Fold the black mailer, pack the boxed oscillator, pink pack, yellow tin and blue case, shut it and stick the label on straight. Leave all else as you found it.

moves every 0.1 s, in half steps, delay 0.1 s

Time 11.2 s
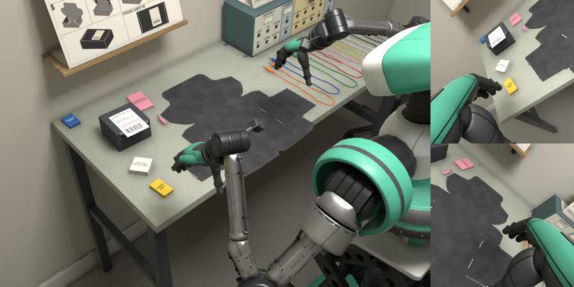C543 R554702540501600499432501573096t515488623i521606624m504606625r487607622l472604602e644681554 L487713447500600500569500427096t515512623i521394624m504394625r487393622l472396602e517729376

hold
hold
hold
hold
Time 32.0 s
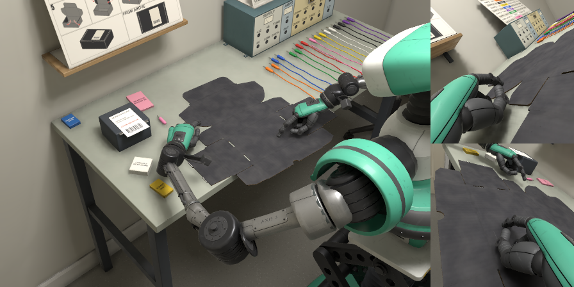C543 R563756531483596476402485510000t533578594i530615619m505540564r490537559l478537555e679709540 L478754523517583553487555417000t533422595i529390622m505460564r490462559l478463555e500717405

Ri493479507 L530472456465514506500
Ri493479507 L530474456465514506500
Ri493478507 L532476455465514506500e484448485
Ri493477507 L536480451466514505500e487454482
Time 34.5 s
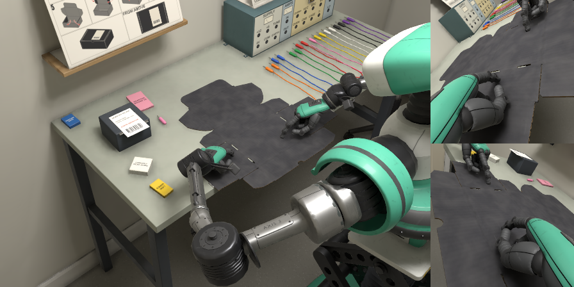C543 R564755528483596477402486511000t533578594i526608622m505540564r490537559l478537555e680707540 L500756490515598515470519406000t533422595i528380617m505460564r490462559l478463555e497697381

R511522487 L508512480494502499500i500520507
Ri498475504 L502512489i500521508
Ri499476504 Li499521507
Li499522507
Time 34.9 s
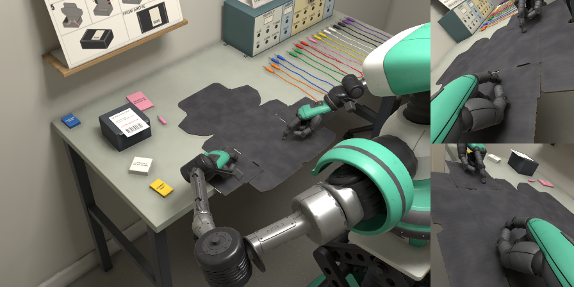C543 R565755526483596477402485511000t533578594i526607622m505540564r490537559l478537555e681706540 L502756487516598515471519406000t533422595i529383618m505460564r490462559l478463555e498696377

Li499523508
R508518494i499477505 L498510494i499524507
R509500499i499478505 L497492500i498525507
R514480502i499479505 L496472505495500504500i498525507
R526482501506490491500i498481504 L489460505506492501500i497521505
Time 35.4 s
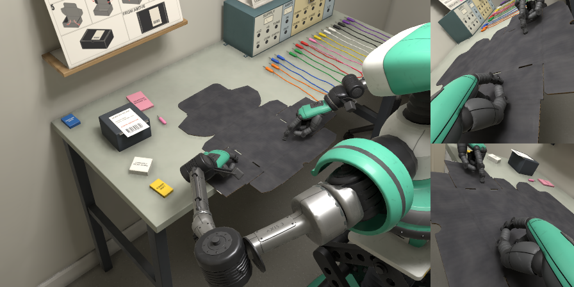C543 R566754526484596476402487511000t533578594i528604624m505540564r490537559l478537555e681706540 L502755487517597515470519406000t533422595i530391622m505460564r490462559l478463555e498696377

R538494495512482496500i499493501 L480458502519482496500
R546504489516478501500i501507498 L470462500527478493500i500489498
R545506487514480502500i501510498 L460466499531480492500i501481496
R529510492508486501500i501510498 L440478506534486493500i501482495
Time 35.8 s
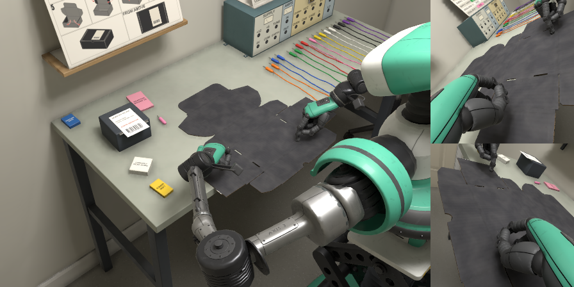C543 R572752526488598482401488501000t533577595i527590627m505540564r490537559l478537555e685699540 L498747488517595526480529407000t533422595i528409626m505460564r490462559l478463555e500693373

R509514499i501511497 L419492514536490496500
R497516502i500504499 L408508530535494497500i500496498
R495516504i500504499 L408520544530498498500
R498516504i500505498 L423534564522498499500e497592574
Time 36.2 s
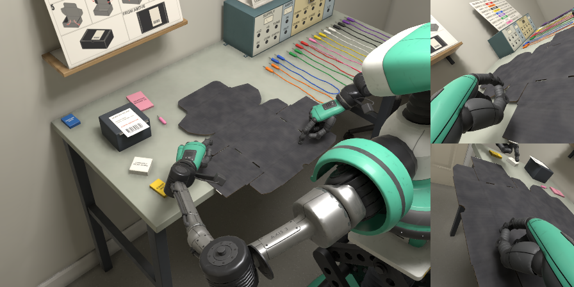C543 R576754525488598485401487494000t533577595i528603623m505540564r490537559l478537555e688697539 L484744491517585550488552415000t533422595i529391621m505460564r490462559l478463555e501696372

R498514504i500506498 L434544575514498499500e505602592
R500510503i500507498 L443552581509496499500e510592606
Ri500506498 L450550578507496500500e510564609
Ri500505498 L470532551506498501500e506530572
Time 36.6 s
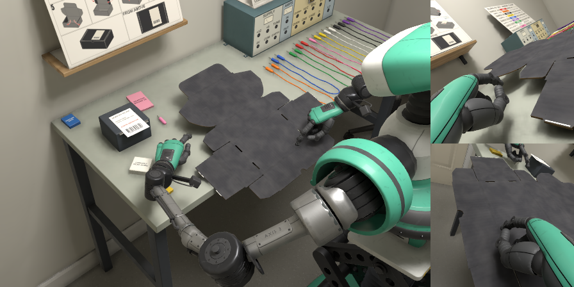C543 R575757526488598485401487494000t533577595i529609622m505540564r490537559l478537555e687698539 L469752505519578560490562422000t533422595i529390621m505460564r490462559l478463555e501715390

L488512521e501510529
Ri499501499
Ri499500500
L500500500
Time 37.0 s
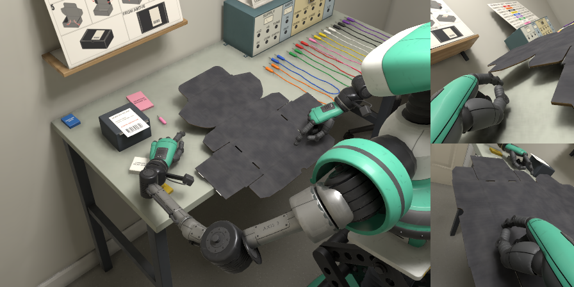C543 R575757526488598485401487494000t533577595i529613620m505540564r490537559l478537555e687698539 L465756512518576562491564424000t533422595i529390621m505460564r490462559l478463555e501719400

Ri499500500
Ri499499501
Ri499498501 L503500500
hold
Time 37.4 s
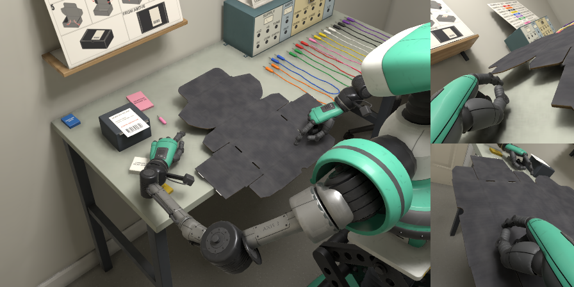C543 R575757526488598485401487494000t533577595i529613620m505540564r490537559l478537555e687698539 L465756512518576562491564424000t533422595i529390621m505460564r490462559l478463555e501719400

Ri498497502 L502500499
Ri498496502
hold
Ri499498501
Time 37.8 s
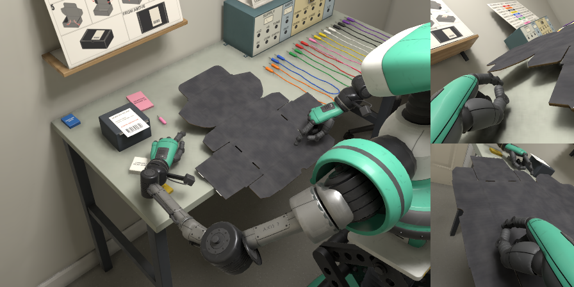C543 R575757526488598485401487494000t533577595i529612621m505540564r490537559l478537555e687698539 L466756512518576562491564424000t533422595i529390621m505460564r490462559l478463555e502719399

Ri499498501
R500502500
R500506500
R498510501
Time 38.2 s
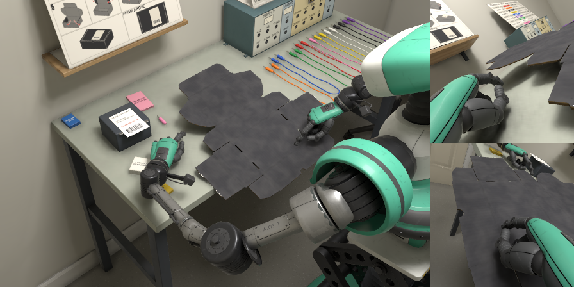C543 R575757526488598485401487494000t533577595i529612621m505540564r490537559l478537555e687698539 L466756512518576562491564424000t533422595i529390621m505460564r490462559l478463555e502719399

R498512501i500498500
hold
Ri500497500
Ri499496501
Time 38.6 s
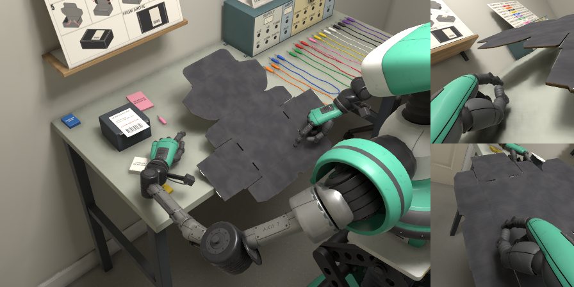C543 R575759526488598485401487494000t533577595i529611621m505540564r490537559l478537555e687699539 L466756512518576562491564424000t533422595i529390621m505460564r490462559l478463555e502719399

hold
R501502502i499495501
Ri499495501 L502500503
Ri499495502 L515500524
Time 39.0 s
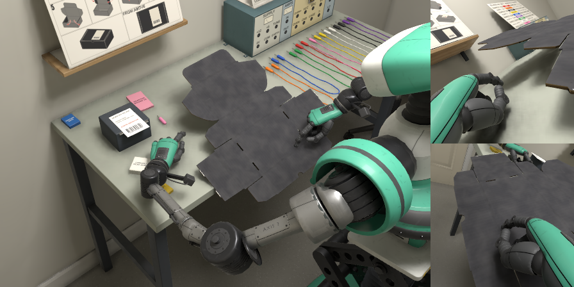C543 R575758526488598485401487494000t533577595i529610621m505540564r490537559l478537555e687699539 L466756512518576562491564424000t533422595i529390621m505460564r490462559l478463555e502719399

Ri499498501 L528500546
L539502561
Ri499499501 L537502562
L539502561
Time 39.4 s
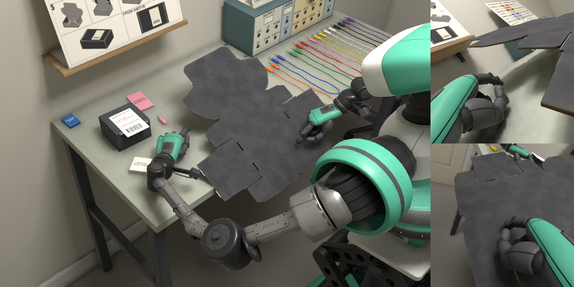C543 R575759526488598485401487494000t533577595i529607622m505540564r490537559l478537555e687699539 L470756519518576562491564424000t533422595i529390621m505460564r490462559l478463555e502720404

R500500500i499500501 L534500557e503500535
R500494500 L521500536
R497486500 L508500514
R486476498497492502500
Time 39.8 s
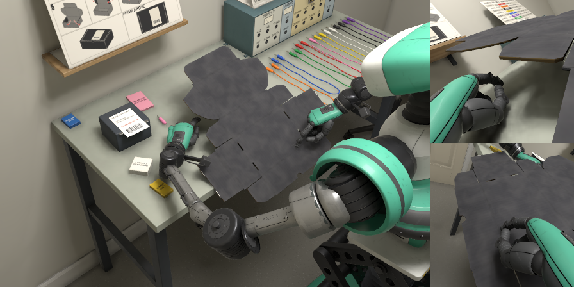C543 R575758526488598485401487494000t533577595i529607623m505540564r490537559l478537555e687699539 L477756530518576562491564424000t533422595i529390621m505460564r490462559l478463555e503721411

R473472497494484505500
R462468503491490504500i500502499
R459466508490502503500i501502499
R468474513490516497500i501502499
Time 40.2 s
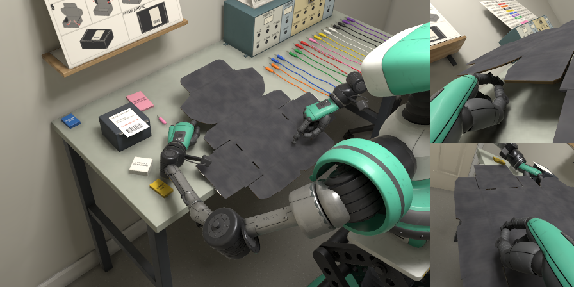C543 R571753526487597480402485488000t533577595i528608623m505540564r490537559l478537555e683702540 L477756530518576562491564424000t533422595i529390621m505460564r490462559l478463555e503721411

R480486520493528493500
R485500521495532489500
R489512518496528491500
R495526511498518494500
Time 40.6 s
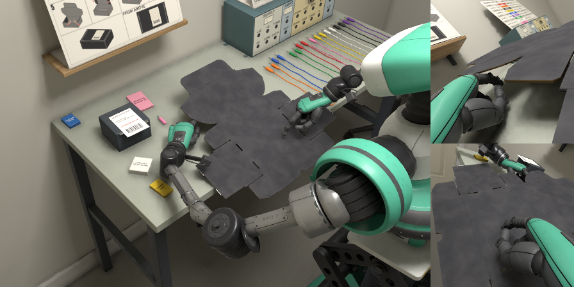C543 R565750529488596476401488505000t533577595i529610622m505540564r490537559l478537555e679705542 L477756530518576562491564424000t533422595i529390621m505460564r490462559l478463555e503721411

R501536504
R507538503
R511540502
R510534500i497497501 Li501500500
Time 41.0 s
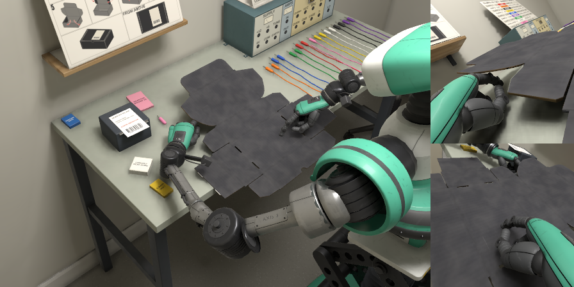C543 R565754531486596477401489513000t533577595i531613620m505540564r490537559l478537555e679707541 L477756530518576562491564424000t533422595i528390621m505460564r490462559l478463555e503721411

R504528499i496495502
Ri495492504
Ri494489505 Li500499500
Ri494488505
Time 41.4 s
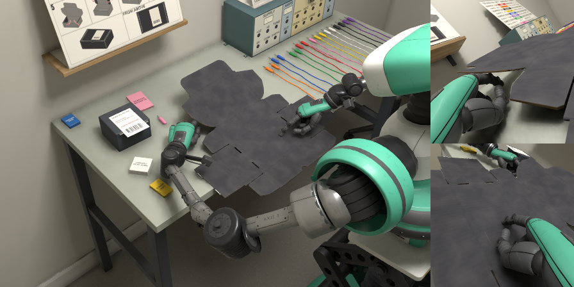C543 R566756531483596477402486513000t533577595i533618617m505540564r490537559l478537555e681706540 L477756530518576562491564424000t533422595i529391622m505460564r490462559l478463555e503721411

Ri493487505
Ri493486506 L496494498502506499500
Ri492485506 L493480490505520496500i500499499
Ri492484506 L499468486508532494500i500498499
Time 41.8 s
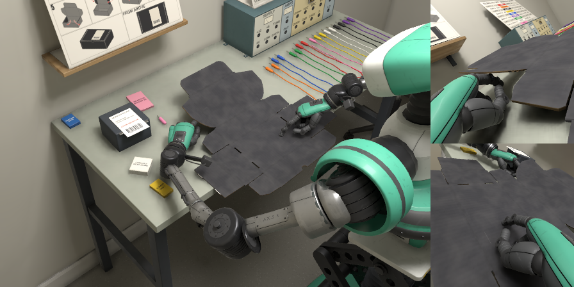C543 R565756531483596477402485513000t533577595i532617618m505540564r490537559l478537555e681706540 L477756530519576562490564424000t533422595i529391622m505460564r490462559l478463555e503721411

Ri492483506 L514464485507538493500
Ri492482506 L530466483501540492500
Ri492482506 L539470482495540494500
Ri491481507 L542474477492540496500i502499499
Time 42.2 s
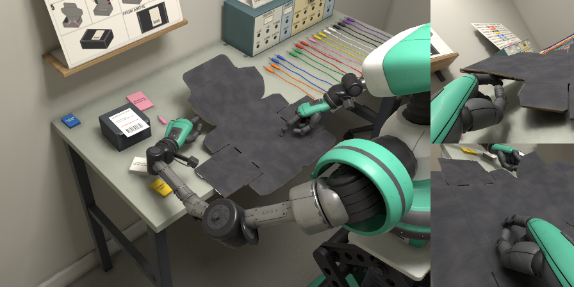C543 R565756531482596477402485513000t533577595i531615619m505540564r490537559l478537555e681706540 L480749526537572559476568431000t533422595i527390622m505460564r490462559l478463555e502719417

Ri491481507 L549480472489538498500i504498499
Ri492480507 L550484466486536505500i504498499e487476499
L553488461484536512500i505498499e484474485
Ri492479506 L556490454481530519500
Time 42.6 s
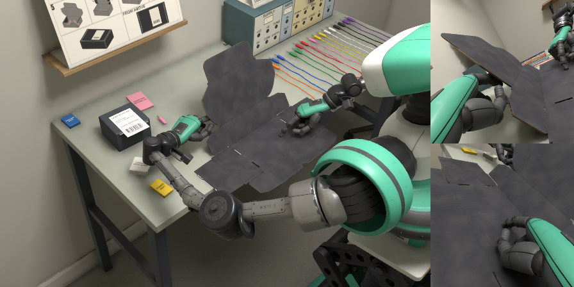C543 R565756530483596477402485512000t533577595i529614620m505540564r490537559l478537555e681706540 L490745520551575543459564435000t533422595i527390621m505460564r490462559l478463555e500715419

L564500451479524522500
Ri493478506 L570510454479514525500
L571516458477506526500
Ri493477506 L558518468482500523500t500501501i502501501
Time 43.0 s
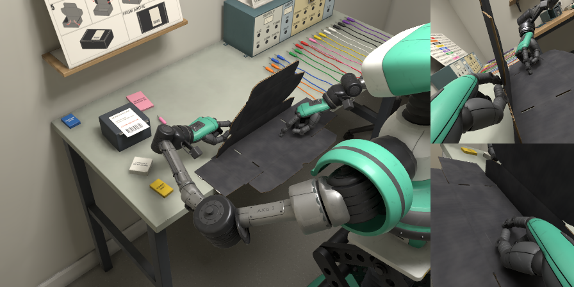C543 R565756530483596477402485512000t533577595i529614620m505540564r490537559l478537555e681706540 L501743510544586524440548436000t533422594i530388620m505460564r490462559l478463555e497710410

L531512485i501502501
L505504514497498500500
Ri493477506 L491502546499496488500
L475502558500488483500i502503501e504506554
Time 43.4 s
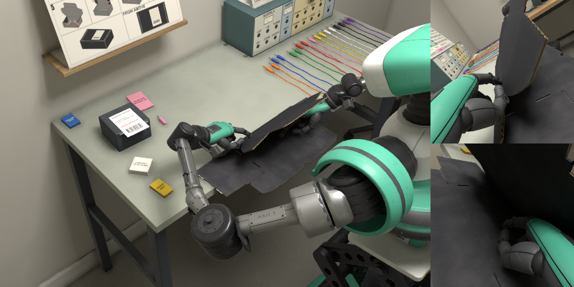C543 R565756530482596477402485513000t533577595i529613620m505540564r490537559l478537555e681706540 L508745506536592517437538432000t533422595i529388621m505460564r490462559l478463555e496709404

Ri493476505 L455504543496480481500
L436506517494476482500i499501500
Ri493475505 L426508494493474483500i498500500
L424508484489472485500i498499500
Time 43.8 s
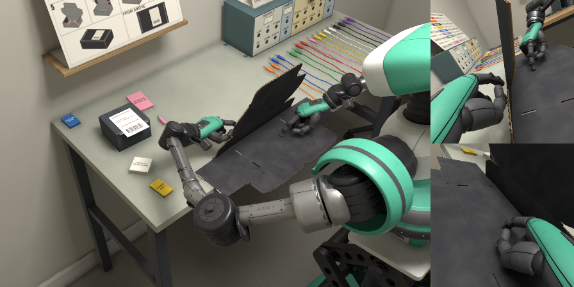C543 R565756531483596477402485512000t533577595i529612620m505540564r490537559l478537555e681706540 L501746514546587520451543425000t533422594i531391622m505460564r490462559l478463555e497710412

Ri494475505 L425510478488472487500t500499500
L441506483490478490500
Ri493474506 L470504492
Lt500501500
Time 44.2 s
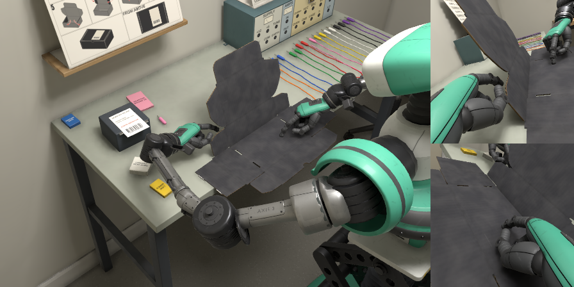C543 R565756531483596477402485512000t533577595i529611620m505540564r490537559l478537555e681706540 L487747509550583523469542414000t533422595i529390622m505460564r490462559l478463555e497710410

L500502503t500501500
hold
Ri493473506
L500504500
Ri493473506 L499516486497496500500
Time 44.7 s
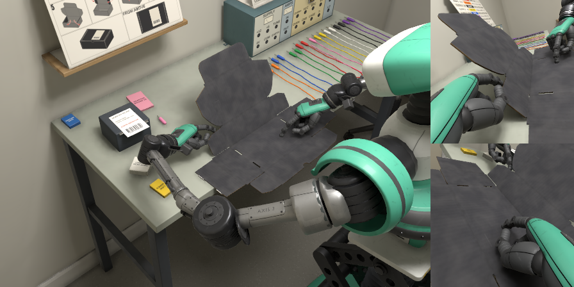C543 R565755531483596477402485512000t533577595i529611621m505540564r490537559l478537555e681706540 L486747509550583523470541414000t533422594i529390622m505460564r490462559l478463555e497710410

Ri493472505 L497528468494492499500
L495536459493490500500
L498534457493490500500
L520512456493488500500e500486428
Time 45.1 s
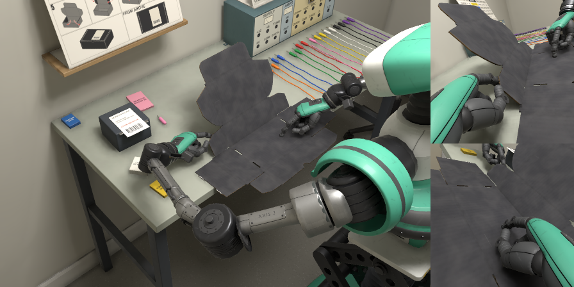C543 R565755531482596477402485512000t533577595i529611621m505540564r490537559l478537555e681706540 L486752504549584522474539411000t533422594i528390621m505460564r490462559l478463555e497711404

L543486457494484499500e501470410
Ri494472505 L563472464496482498500i501501500
L572472477498482497500
L578478498499484498500
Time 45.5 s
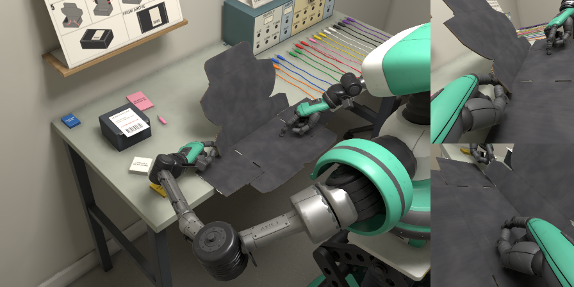C543 R564755531482596477402485512000t533577595i529610621m505540564r490537559l478537555e681706540 L492751495547585524484535408000t533422594i528390622m505460564r490462559l478463555e498706388

L576484519499486498500
L562492544
Ri493472505 L543498563502496499500
L523508572
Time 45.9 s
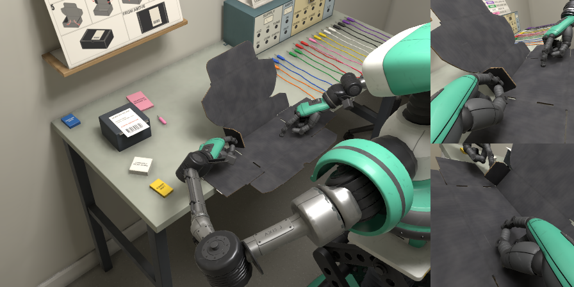C543 R564755531482596477402485513000t533577595i529610621m505540564r490537559l478537555e680706540 L507748498545585528494534406000t533422594i528391622m505460564r490462559l478463555e499703382

L508516569i501498499e492520560
L497520557e493516552
L492518540e498514538
L494514522
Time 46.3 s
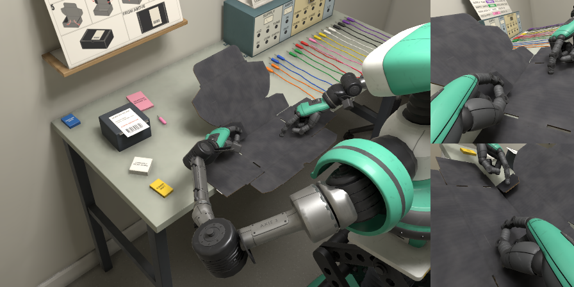C543 R564755531482596477402485513000t533577595i529610621m505540564r490537559l478537555e681706540 L509750511545584529494535406000t533422594i530391621m505460564r490462559l478463555e497708393

L496502505
L498482480i499499500
L492462459498498501500
L475452449
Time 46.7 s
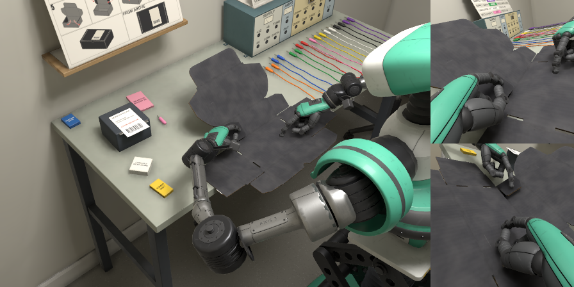C543 R564755531482596477402485513000t533577595i529610621m505540564r490537559l478537555e681706540 L509750512545584529494535406000t533422594i530389621m505460564r490462559l478463555e497708394

L468452446500498497500i499501500
L503460443503496488500
R511526502501498487500i493471505 L551472438506492478500
R509524509503486488500 L587488439507492473500
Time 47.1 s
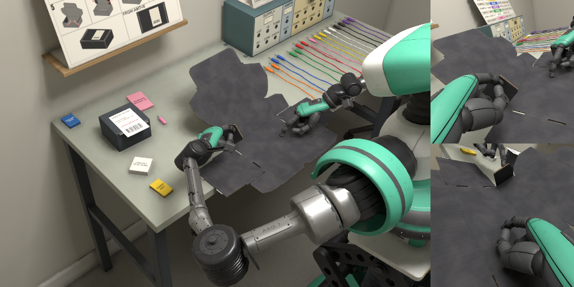C543 R564755531482596477402485513000t533577595i529610621m505540564r490537559l478537555e681706540 L505741500546583531497536407000t533422594i529390621m505460564r490462559l478463555e498702383

R505522516507474490500 L598502444508494470500
R501520522509466491500 L601518452511496467500
R501518522510464493500i494472505 L598526458511498467500
R501518519509470491500 L585526468509498471500
